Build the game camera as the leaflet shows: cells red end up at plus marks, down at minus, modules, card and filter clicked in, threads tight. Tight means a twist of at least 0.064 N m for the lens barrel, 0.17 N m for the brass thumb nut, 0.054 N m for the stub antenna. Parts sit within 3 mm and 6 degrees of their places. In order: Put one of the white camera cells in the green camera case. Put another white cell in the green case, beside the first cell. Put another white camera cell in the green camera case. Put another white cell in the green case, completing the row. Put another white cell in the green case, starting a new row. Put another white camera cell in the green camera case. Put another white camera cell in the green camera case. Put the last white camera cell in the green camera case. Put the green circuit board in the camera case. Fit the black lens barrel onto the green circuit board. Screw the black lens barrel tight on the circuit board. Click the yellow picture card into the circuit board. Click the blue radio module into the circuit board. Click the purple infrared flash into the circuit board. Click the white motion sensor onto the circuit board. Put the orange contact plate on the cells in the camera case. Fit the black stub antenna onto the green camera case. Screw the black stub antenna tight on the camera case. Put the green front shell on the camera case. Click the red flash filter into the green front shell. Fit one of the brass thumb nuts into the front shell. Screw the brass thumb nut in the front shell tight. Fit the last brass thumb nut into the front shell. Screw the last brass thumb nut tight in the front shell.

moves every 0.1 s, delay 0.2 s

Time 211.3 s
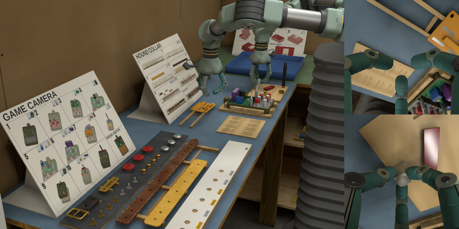C522 R600650720500600500511500401017t500483646i514508646m486508646e657564753 L535634630500600500441500581027t500522633i518490632m482489633e560547569

R498481494
R493475479
R487473463
R482475447e460488478
R478477439e453488471
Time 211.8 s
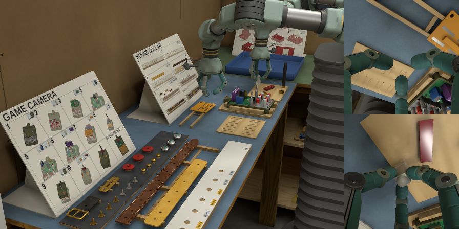C522 R598644716500600500511500401017t500483646i514508646m486508646e656562753 L535634630500600500441500581027t500522633i518490632m482489633e560547569

R477479434
R477481433
R477480434
R477483435
R479490440
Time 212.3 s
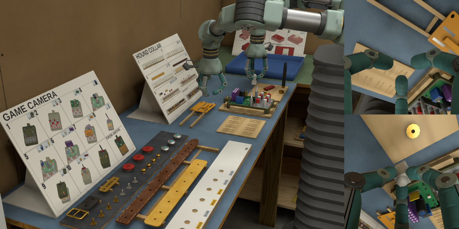C522 R588635689500600500511500401017t500483646i514508646m486508646e636557741 L535635630500600500441500581027t500522633i518490632m482489633e560547569

R482498447
R487510460
R491520471
R495525484499501500500m513490492
R498523493
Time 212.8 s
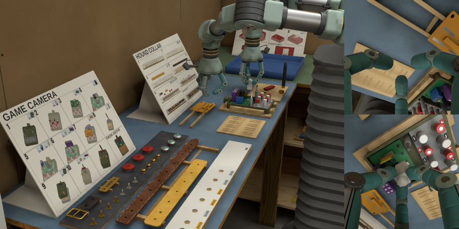C522 R580633667500600501511500401017t500483646i514508646m486508646e619557723 L535634629500600500442500581027t500522633i518490632m482489633e560547569

R501515498
R502507500500500500500
hold
hold
hold
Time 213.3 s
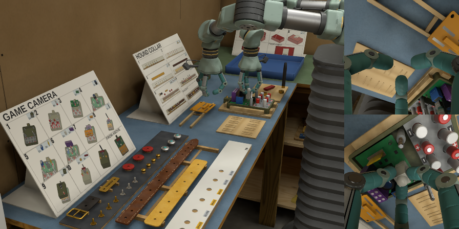C522 R578642663501600500510500400017t500483646i514508646m486508646e616564719 L535634630500600500442500581027t500522633i518490632m482489633e560547569

R501499500501499501500
R502501500502498502500
R502502500
R502504500
R502505500
R502505500
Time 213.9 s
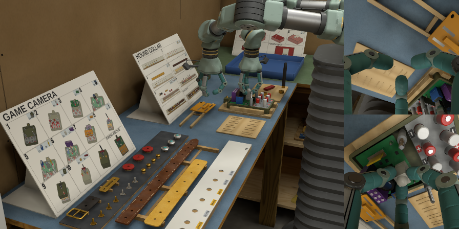C522 R578642663499600502512502401017t500483646i514508646m486508646e616564718 L535634629500600500441500581027t500522633i518490632m482489633e560547569

R501505500
R501505500
R501505500
R502505500
R502507500t500513494i487492493m514489491
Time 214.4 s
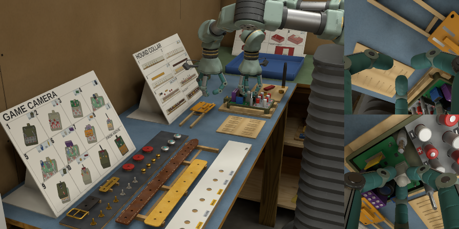C522 R578645663499600502512502401016t500483646i514508646m486508646e616565718 L535634629500600500441500581027t500522633i518490632m482489633e560547569

R502509500t500515492i485491491m516488489
R502510500t500517491i484490490m518487488
Ri485491492m519487488
Rt500516492i483491490m520490488
hold
